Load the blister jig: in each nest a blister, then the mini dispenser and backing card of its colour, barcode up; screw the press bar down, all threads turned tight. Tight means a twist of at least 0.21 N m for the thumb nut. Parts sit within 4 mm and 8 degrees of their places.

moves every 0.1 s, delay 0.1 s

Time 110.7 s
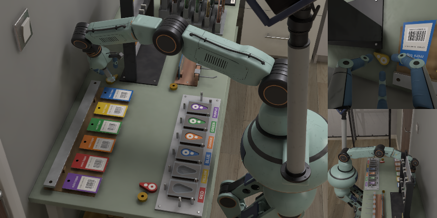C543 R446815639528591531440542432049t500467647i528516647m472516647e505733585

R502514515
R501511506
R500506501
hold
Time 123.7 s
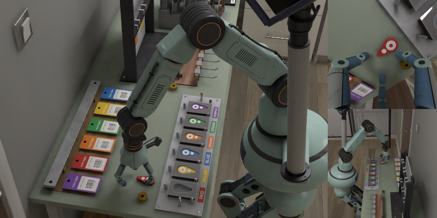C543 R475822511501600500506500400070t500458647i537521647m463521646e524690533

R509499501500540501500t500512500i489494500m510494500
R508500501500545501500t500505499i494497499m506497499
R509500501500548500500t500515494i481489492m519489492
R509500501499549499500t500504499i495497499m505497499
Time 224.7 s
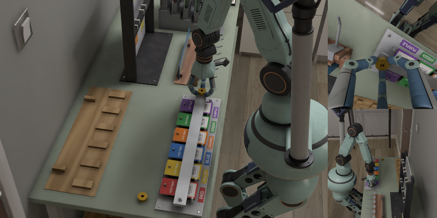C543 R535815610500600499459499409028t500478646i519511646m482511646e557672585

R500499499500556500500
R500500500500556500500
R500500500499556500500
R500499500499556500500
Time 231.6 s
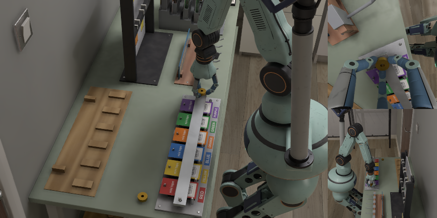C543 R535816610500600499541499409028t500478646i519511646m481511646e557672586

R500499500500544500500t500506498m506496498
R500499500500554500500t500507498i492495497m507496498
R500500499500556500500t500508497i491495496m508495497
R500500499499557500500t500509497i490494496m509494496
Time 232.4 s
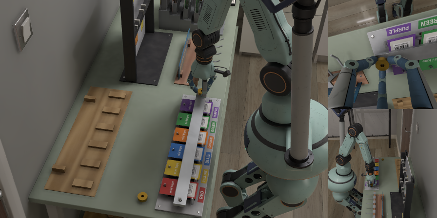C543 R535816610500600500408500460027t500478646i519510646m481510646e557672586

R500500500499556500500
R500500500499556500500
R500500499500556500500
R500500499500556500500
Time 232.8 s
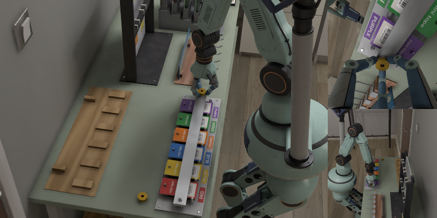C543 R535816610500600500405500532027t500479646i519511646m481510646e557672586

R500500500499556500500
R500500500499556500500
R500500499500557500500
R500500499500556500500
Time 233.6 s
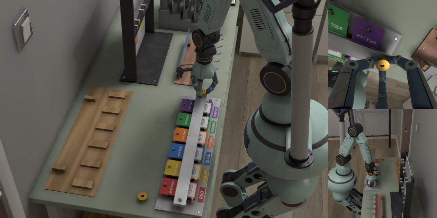C543 R535816610500600499550501586027t500479646i519511646m481511646e556672586

R500500500500556500500
R500500500500557500500
R500500500500556500500
R500500500499556500500
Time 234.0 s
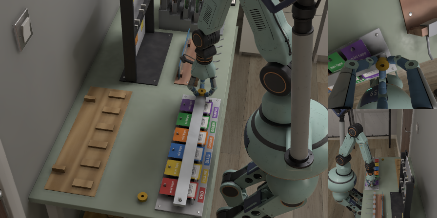C543 R535816610500600500595500530027t500479646i519511646m482511646e556672586

R500500500499555500500
R500500500500557500500
R500500499500552499500
R500500499500532500500
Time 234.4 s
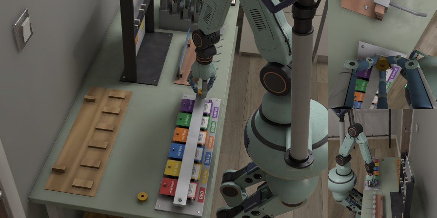C543 R535816610500600499587500450027t500479646i519511646m482511646e556672586

R500500500500512500500
hold
Rt500506498i494496497m506496497
Rt500504499i495497498m504497498
R500500500500497500500t500502499i498499499m501499499
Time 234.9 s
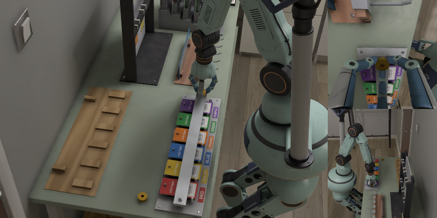C543 R535816610500600499576500434027t500478646i519511646m482511646e556672586

R500500500500491500500t500499500i501500500m499500500
R500500500500473500500t500497500i503501500m498502500
R500500500500455500500t500496500i504502500m497503500
R500500500500446500500m497502500
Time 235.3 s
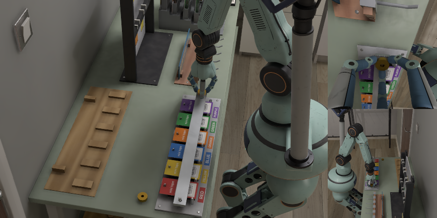C543 R535816610500600499587500450031t500476647i521512646m480511646e556672586

R500500500500445500500
R500500500500445501500t500499500i501501500m498501500
R500500500500444501500t500499500i501501500
R500500500500445500500t500499500
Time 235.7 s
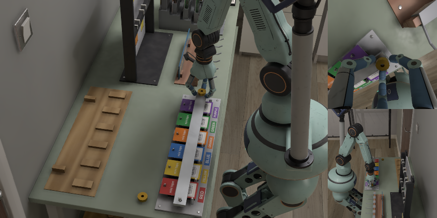C543 R535816610500600499592501538038t500473647i524513646m477513646e556672586

R500500500500444500500t500499500
R500500500500444500500
R500500500500445500500
R500500500500444500500
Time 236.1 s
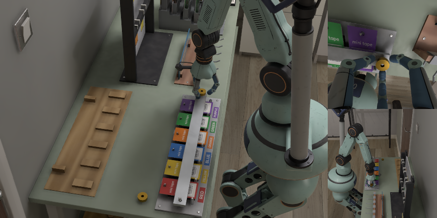C543 R535816610500600499535501594040t500472647i524514647m476514646e556672586

R500500500500444501500
R500500500500444501500
R500500500500444500500
R500500500501445500500
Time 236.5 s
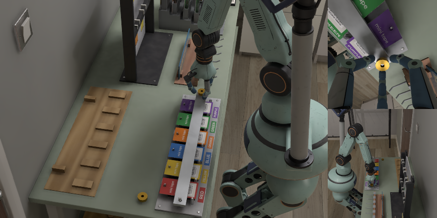C543 R535816610500600499453501588040t500472647i524514647m476514646e556672586

R500500500500446500500
R500500500500445500500
R500500500500444500500
R500500499500444500500
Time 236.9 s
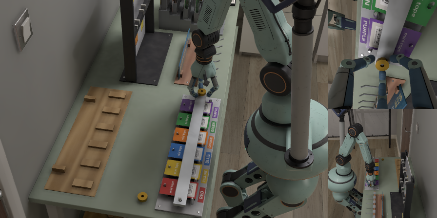C543 R535816610500600499407501536040t500472647i524514647m476514646e556672586

R500500500500445500500
R500500500500445500500
R500500500500445500500
R500500500501444501500
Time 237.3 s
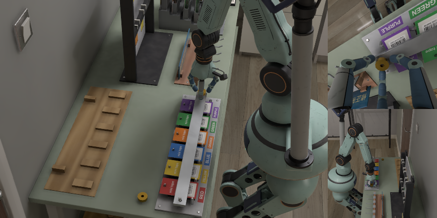C543 R535816610500600499410500456040t500472647i524514647m476514646e556672586

R500500500501444501500
R500500500500445500500
R500500500500445500500
R500500500500445500500
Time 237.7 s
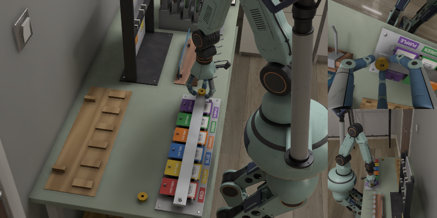C543 R535816610500600499483499401040t500472647i524514647m476514646e556672586

R500500500500449500500
R500500500500467500500
hold
hold
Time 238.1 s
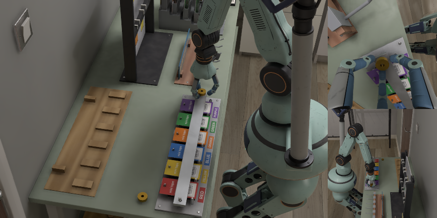C543 R535816610500600499541499409040t500472647i524514647m476514646e556672586

hold
R500500500500500500500t500505500i496498500m503498500
hold
Rt500505500i496498500m503498500
Rt500505500i496498500m503498500
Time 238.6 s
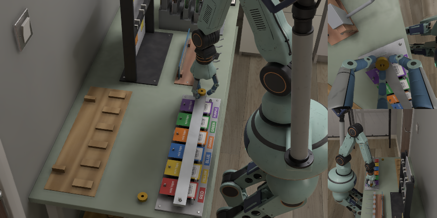C543 R535816610500600499541499409034t500476647i522513647m478513646e556672586

Rt500501500i496498500m503498501
Ri499500500m503498501
Rt500504498i496497498m503498499
Rt500509497i492495496m506496496
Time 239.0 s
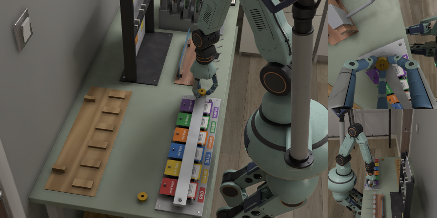C543 R535816610500600499541499409028t500478647i519511647m481511646e556672586

Rt500508497m506497496
hold
R500500500500512500500
R500500500500535500500
R500500499500550500500
R500500499500555500500
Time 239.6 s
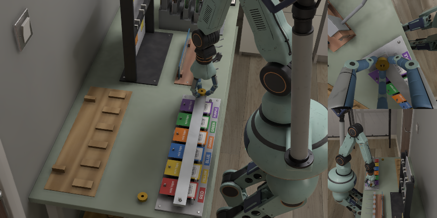C543 R535816610500600499509499400027t500479647i519511646m481511646e556672586

R500500500500556500500t500508497i491495496m507495497
R500500500500557500500t500509496i490494495m508495496
R500500499500556500500
R500500499499556500500
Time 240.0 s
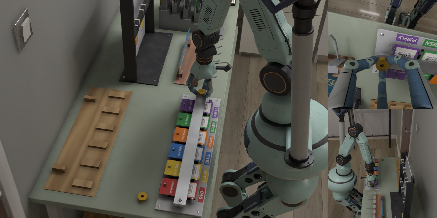C543 R535816610500600500432500426027t500479646i518511646m481511646e556672586

R500499500499556500500i491494496m509495496
R500499500500556500500
R500500500500556500500
R500500500499556500500
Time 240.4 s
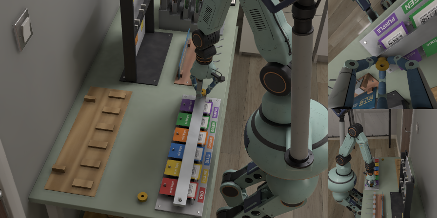C543 R535816610500600500400500501027t500479646i518511646m481511646e556672586

R499499500499556500500
R499499499500556500500
R500500499500556500500
R500500500500557500500
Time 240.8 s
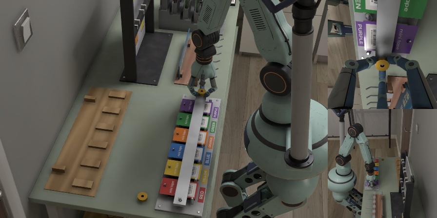C543 R535816610500600499433500575027t500479646i518511646m481511646e556672586

R500499500500557500500
R500499500500556500500
R500500500499555500500
R500500500499555500500
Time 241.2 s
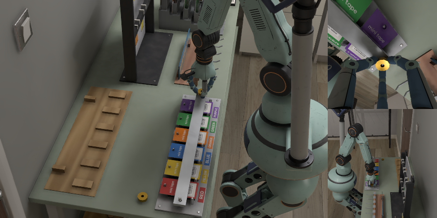C543 R535816610500600500501500600027t500479646i518511646m481511646e556672586

R500500500500556500500
R500500499500556500500
R500499499500556500500
R500500500500555500500t500508497i490492495m508493496
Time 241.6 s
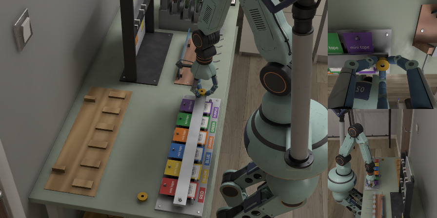C543 R535816610500600499581501558027t500479646i519511646m482511646e556672586

R500500500500556500500
R500499500499556500500
R500500500499556500500
R499500500500557499500
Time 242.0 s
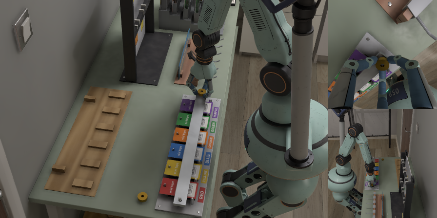C543 R535816610500600499599500490027t500479646i519510646m482511646e556672586

R499500500500544499500
R500500500500521500500
hold
Rt500506498i493496497m505496498
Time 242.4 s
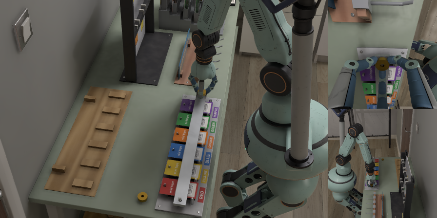C543 R535816610500600499575500434027t500479646i519510646m482510646e556672586

R500500500500500500500
R500499500500499500500t500503499i497498499m502498499
R500500500500496500500t500501500i500499500m501500500
R500500500500484500500t500498500i502501500m499501500
